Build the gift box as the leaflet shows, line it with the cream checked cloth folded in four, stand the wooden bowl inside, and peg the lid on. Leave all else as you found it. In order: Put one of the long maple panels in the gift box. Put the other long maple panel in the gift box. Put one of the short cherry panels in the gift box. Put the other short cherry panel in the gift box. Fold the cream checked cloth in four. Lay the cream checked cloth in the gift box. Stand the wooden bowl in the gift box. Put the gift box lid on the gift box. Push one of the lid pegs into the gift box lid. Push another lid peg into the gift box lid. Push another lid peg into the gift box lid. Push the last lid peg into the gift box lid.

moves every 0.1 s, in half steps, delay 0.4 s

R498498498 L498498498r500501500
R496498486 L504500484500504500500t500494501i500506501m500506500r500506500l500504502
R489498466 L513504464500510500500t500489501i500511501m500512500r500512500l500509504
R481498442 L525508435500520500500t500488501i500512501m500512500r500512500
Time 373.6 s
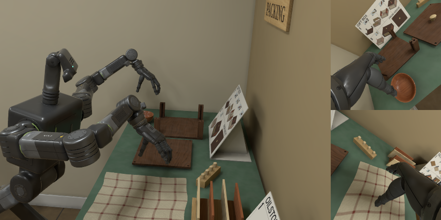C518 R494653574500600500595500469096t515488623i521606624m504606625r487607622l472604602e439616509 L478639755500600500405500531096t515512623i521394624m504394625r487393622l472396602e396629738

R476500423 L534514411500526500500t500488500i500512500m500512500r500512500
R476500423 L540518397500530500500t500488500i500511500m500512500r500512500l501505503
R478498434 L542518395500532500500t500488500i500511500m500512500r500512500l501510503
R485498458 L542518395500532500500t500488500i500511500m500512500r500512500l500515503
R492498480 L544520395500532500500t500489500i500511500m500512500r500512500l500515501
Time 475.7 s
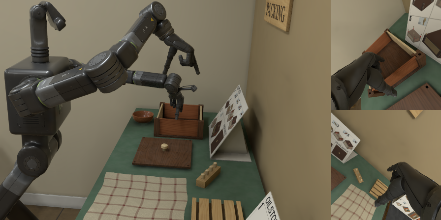C518 R516568573501600499600499504072t515488623i515606624m506544574r490540566l479539560e459555509 L522654706502600502478502403071t515512623i515396624m506457574r490460566l478461560e441605709

hold
hold
R496498496
hold
R496498496
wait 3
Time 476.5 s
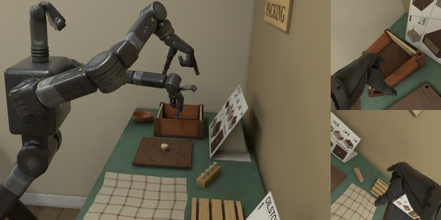C518 R516568572500600499600500504072t515488623i515606624m506544574r490540566l479539560e459555509 L522654706502600502478502403071t515512623i515396624m506457574r490460566l478461560e441605709

R498524492500490500500t500503501i500498501 L487496474500514500500t500492502i500503501
R498554488500478500500t500508502i500492502 L473496449500530500500t500486502i500508501
R498586480502466500500t500511501i500488501 L458496419500546500500t500484501i500512501
R499602476502458500500t500512500i500489500 L450496403500556500500t500489500i500509500
R499614474502454500500t500510500i500493499e487580436 L445498391500562502500t500498499i500505498
R499618476500452500500t500501500i500501500e483576442 L445498389500562502500t500499500i500499499e476496519
R499618478500452500500t500510500i500490500m500500499r500500499l500501499e481572448 L445498389498562502500t500492500i500503500m500500499r500500499l501500499
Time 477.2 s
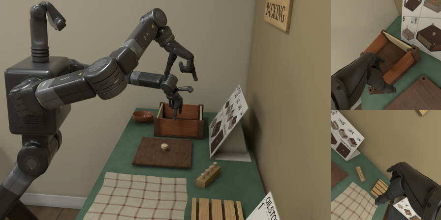C518 R516577571500600499599500517060t515495625i515597626m506544574r490540566l479539560e459562503 L518654698502600501461502408053t515499625i515405627m506457574r490460566l478461560e437606712

R501618478500452500500t500502500i500498500m501500500r499500500 L445496391498564502500t500497500m500499500r500499500l501500500
R501618478502452500500t500503500i500498500m500500501r499500500 L443500389498564502500t500497500i500505500r500500499
R501618476502452500500t500508500i500493500m500500499r500500499 L443498391498564500500t500491500i500511500m500500498r500500498l500500498
R499616476500452500500t501519498i501481498m500500497r501500497l501500498 L445498391498564500500t499500500i500501500m500500501r500500501l500499500
R499618476500450500500t500501500i500499500m500500499r501500500l501500501 L443498391500564502500t500503500r500500501l500500501e512502492
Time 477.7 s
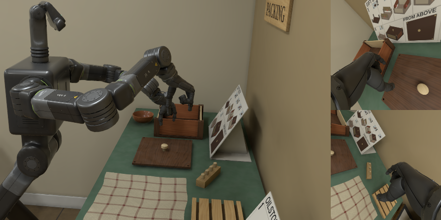C518 R516607565500600499584501555042t515508625i515585626m506544574r490540566l478539559e455582489 L504654671501600501419502441042t515491624i515412626m506457574r490460566l479461559e432606717

R499616478500452500500t499492500i499509500m500500501r500500501 L445498391500562502500t500506500l500500501e520502486
R501616478500452500500t499488500m500500502 L445498391498562500500e524504481
R501616478500452498500 L446504393498562500500
R500616480500452498500 L446508393498562500500
R500612480500452498500e505548526 L446510393500562502500
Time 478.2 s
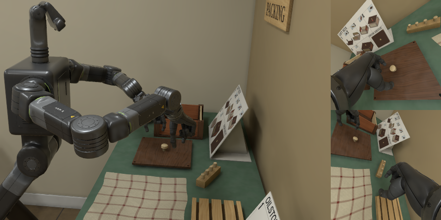C518 R517634560500600500557501582030t516516624i516578626m506543573r491540565l479539559e451595485 L491654646501600500401501488040t515490625i515415626m506456574r490460566l479461560e432607716

R500608482500454500500e509546534 L444514393500564502500
R500592486500470500500e507538530 L446520395500564500500
R498570494500486500500 L446524395498564500500
R498536498500496498500 L446524395498562500500
L444524395500562500500
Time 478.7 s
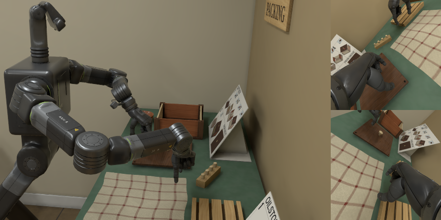C518 R517664555500600500520500598043t515507624i515586626m506544574r490540566l479540560e451609488 L477655619500600500409500541042t515492625i515414626m506456575r490460566l478461560e440610709

L446524395500562500500e548510423
L448524395500564500500e548504417
L448526395500564500500e546502411
L446524395498562500500e540502403
L446524397498560500500
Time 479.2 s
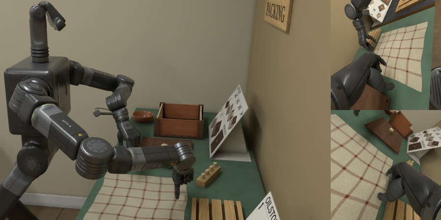C518 R517676553500600500510500600043t515507624i515586626m506544574r490540566l479540560e452616493 L463662593500600500444500583042t515492625i515414626m506456575r490460566l478461560e450615694

L452526407500556500500
R498498502 L464536435500542500500
L481542466498522500500
L492532492
hold
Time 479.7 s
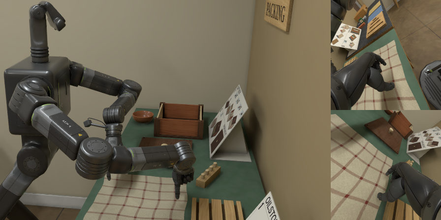C518 R517676553500600500510500600043t515507624i515586626m506544574r490540566l479540560e452615493 L449670564500600501500499600042t515492625i515414626m506456575r490460566l478461560e462616665

L498500504
hold
hold
hold
hold
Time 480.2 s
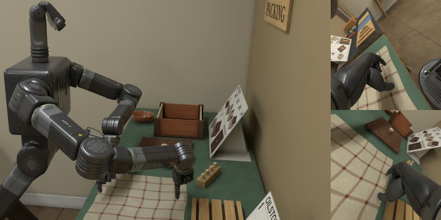C518 R517676553500600500510500600043t515507624i515586626m506544574r490540566l479540560e452616493 L446676560500600500510500600042t515492625i515414626m506456575r490460566l478461560e461619660

R498496504 L498498506
R498496506
L498498506
hold
hold
Lt500501500i500499500
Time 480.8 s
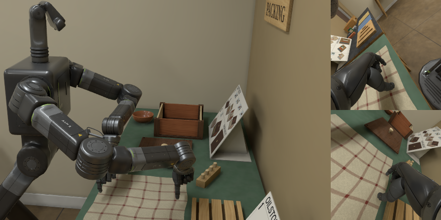C518 R517676553500600500510500600043t515507624i515586626m506544574r490540566l479540560e452616493 L446676560500600500509500600042t515492625i515414626m506456575r490460566l478461560e461619661

R498508500t500499500i500501500 L498508500t500502500i500498500
R498524500 L500524500
R496536500 L500538500
R496538500 L500540500
R498530500 L498532500
R498518500 L498518500
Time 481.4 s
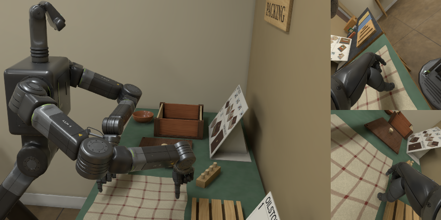C518 R517677554500600500510500600043t515507624i515587626m506544574r490540566l479540560e452616493 L447676560500600500509500600044t515493625i515414626m506456575r490460566l478461560e461619661

R498510500498498500500i500501500 L498512502
L498510504t500499500i500498500
R498508500 L500508504
L500506504i500497500
Rt499500501i500502500 Lt500498500
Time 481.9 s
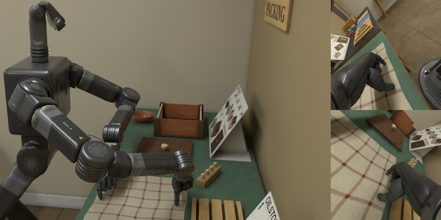C518 R517684553500600500510500600045t515506624i515587625m506544574r490540566l479540560e451619495 L447684560500600499509501600045t515495625i515414626m506456575r490460566l478461560e459623660

Lt500498500i500497500
Li500496500
R498508500500500500500t499500500
hold
Rt499501500i500497500l500500499 Lt501498500
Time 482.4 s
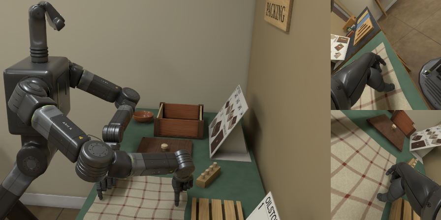C518 R517684554500600500509500600045t515506625i515587625m506544574r490540566l479540560e452619495 L447684560500600499509501600045t515495624i515414626m506456575r490460566l478461560e459623660

Rt500507500i501492500m500500497r500500498l500500497
Rt500510500i501488500r500500497 Lt500496500i500501500
Rt500519499i501480498m500500497r500500497 Lt500495500i500504500
Rt501525497i502475496m500500497r500500497l501500498
Rt501527496i502477495m500500497r500500497l501501498 Li500504500
Rt501528495i502484496m500500497r500500497l501501498 Lt500495500i500505500
Rt501525494i501489497m500500497r500500497l500500498 Lt500495500i500505500
R496506508t501520495i501491498m500500497l500500498
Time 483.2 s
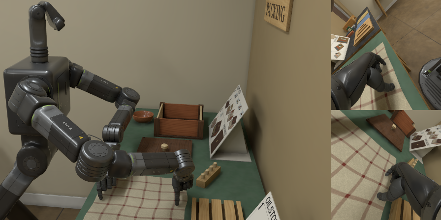C518 R517684553500600500509500600034t516510625i516573625m506544571r490540563l479540557e452619495 L447684560500600499509501600044t515494624i515414625m506456575r490460566l478461560e459623660

Rt501514496i501492498m500500497r500501497l500500498
Rt501511497i501492498m500500497l500501498 Lt501495500i501505500
Rt501512496i501491497m500501498
Rt501514496i501489497r499501499l500501499
Rt502515496i502489496m500501499l500501499 Lt500495500
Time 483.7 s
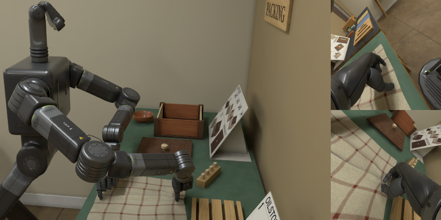C518 R517684553500600500509500600000t516536620i518552620m506544566r490540559l479540554e452619495 L446684559500600499509501600042t515493624i514415625m506456575r490460566l478461560e459623660

Rt502516495i502488495r500502499 Li500501500
Rt502517494i502487494 Lt500494500
Rt502517494i502486494 Lt500498500i500502500m500500499
Lt501488500i501512500m500500498r500500498l501500499
Rt502518494 Lt501479498i502522498m500500497r500500497l501500497
Rt501519493i501485493 Lt502473496i503527496m500500497r500500497
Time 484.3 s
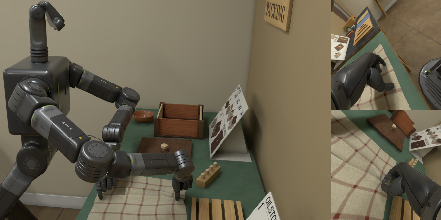C518 R517684553500600500509500600000t515537622i517551622m507545563r490542556l478542551e451619495 L447684559500600499509501600041t515492624i515415625m506456575r490460566l478461560e459623660

Lt502475495i503524495m500500497r500500497l501500497
Ri501484493 L498504506t501481496i502519495m500500497r500500497
Lt501486497i501513497m500500497r500500497l500500498
Rt502520492 Lt501488497i501510498m500500497r500500497l500500498
Rt503521492i503484493 Lt501489497i501510497m500500497l500500498
Lt502487496i502511496m500500497r500499497l500499498
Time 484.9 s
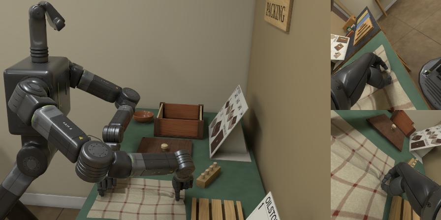C518 R517684553500600500509500600000t516537623i518551623m507545563r490543556l478542551e451619495 L447684560500600500509500600004t516467621i517441622m506456570r490460562l479461556e459624660

Ri503484492 Lt502486495i502512495m500500497l500499498
Rt503523491i503483492 Lt502485495i502513495
R496510500 L500504504i502514495m500499498r500499499l500499499
Lt502485494l500499499
Ri503483491 Lt502483494i502515494r499499499
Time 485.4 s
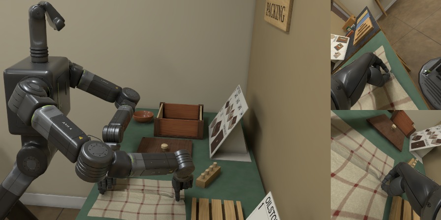C518 R517684553500600500509500600000t515536623i517549623m507545563r490543556l478542551e451619495 L446684560500600500509500600000t516461621i517446622m506456565r490460558l479460553e459624660

Li501516493r499499499l500499499
Lr500498499
Lt502482493i502517493
Lt501482493r500499500
L500506504t502481492i500517492
hold
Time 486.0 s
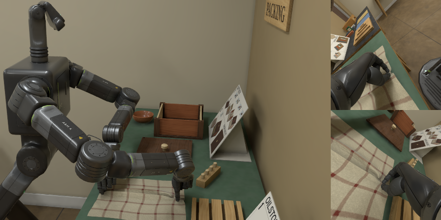C518 R517684553501600500509499600000t515536624i517549623m507545563r490543556l478542551e451619495 L447684560500600500509500600000t517461622i520447623m506455563r490458556l478458551e459623660

Lt505480492
Rt503521492i503485493 L502504504t504482493i503515493
R496508500t503519493i503486494 L502502504t504484494i502514494
R496506500t502518494i502487495 Lt504485495i502513495
R498504500i502488495 L502500504t504486495i502512495
R498502502 L502498504
R498498502 L502496504t504486495
R498490502t503514495 L500486504i502511495
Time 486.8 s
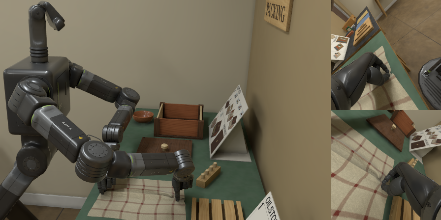C518 R517684553501600500509499600000t514536624i517549624m507545563r490543556l478542551e451619495 L446684560500600500509500600000t513461623i517448624m506455563r490457556l478458551e459624660

R498476502 L500474504
R498464502 L498464502t504487496
R496458502i502490495 L498460500i502511496
R496468502 L496468500
R498482502
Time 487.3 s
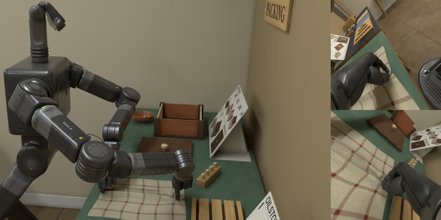C518 R517682553500600500509500600000t514539623i517548624m507545563r490543556l478542551e451619495 L447681560500600500509500600000t513461623i517448624m506455563r490457556l478458551e460622661

Rt501500501i499503502m500499512r500498510l501497509 Lt504486495i502512495
Rt501502502i499502502
hold
Rt502500500i500502500
R492498502t502494499i499509500
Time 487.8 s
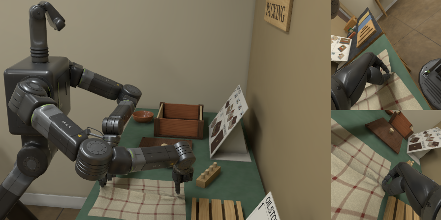C518 R517676553500600500509500600000t514540623i517549624m507545563r490543556l478542551e451616493 L447676560500600500509500600000t513461623i517448624m506455563r490457556l478458551e461620661

R486500502t501488499i498514499
R486500502t500484500i498518500
Rt500482500i499518500
Rt500482500i500518500
Rt500484500i500515500
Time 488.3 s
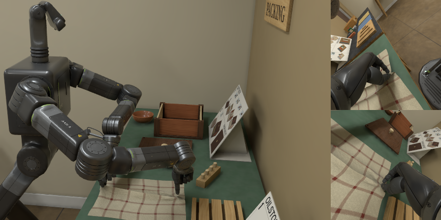C518 R517676554500600500509500600000t515536624i516556626m507544574r490541566l479539560e451616493 L447676560500600500509500600000t513461623i517448624m506455563r490457556l478458551e461620661

hold
hold
hold
R498504502t500498500i500502500
R498518500
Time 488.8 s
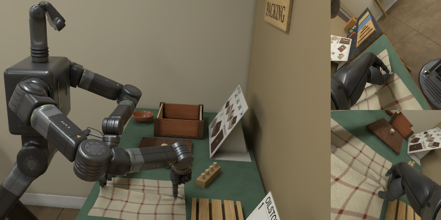C518 R516676554500600500509500600039t515510625i515584625m507544574r490541566l479539560e450617492 L447676560500600500509500600000t513461623i517448624m506455563r490457556l478458551e461620661

R498532500498500500500
R500538502
R500532502
R498522502
R498512500
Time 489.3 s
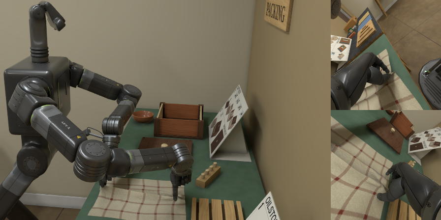C518 R515679553500600500509500600045t515506625i515587625m507544574r490541566l479539560e450617492 L447676560500600500509500600000t513461623i517448624m506455563r490457556l478458551e461620661

R498510500
R498508500i500501500
R498506500
hold
hold
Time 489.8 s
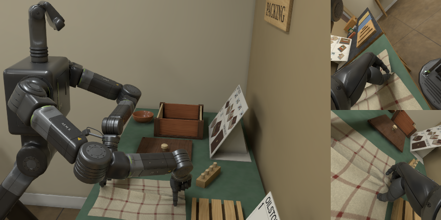C518 R516684554500600500509500600045t515505625i515587625m507544574r490541566l479539560e451620494 L446676560500600500509500600000t513461623i517448624m506455563r490457556l478458551e461620661

Ri500502500
hold
Rt500501499
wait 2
Rt500503500i500499500
Rt500507501i500495500
hold
Rt500506500i500494500
